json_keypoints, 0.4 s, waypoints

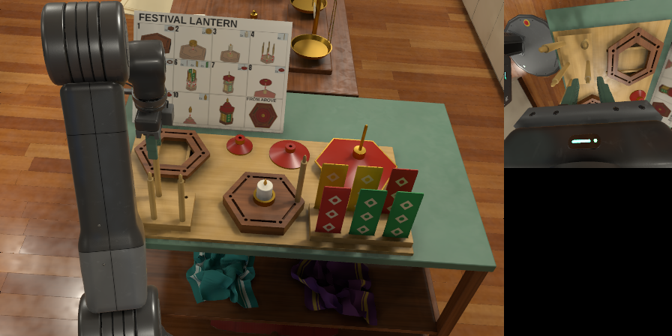R 452 243 190, 0 0 -100, 88 47 0, 34. Base. Camera -237 -355 1039, 63 32 -71, 51 -86 6
{"arm": {"points": [452.9, 243.7, 309.9, 428.7, 230.5, 190.0, 476.2, 256.1, 189.8]}, "base": [0.0, 0.0, 0.000]}

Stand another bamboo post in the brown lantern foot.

{"arm": {"points": [453.4, 243.4, 269.7, 444.0, 238.0, 149.8, 461.6, 247.5, 149.7]}, "base": [-0.1, 0.1, 0.000]}
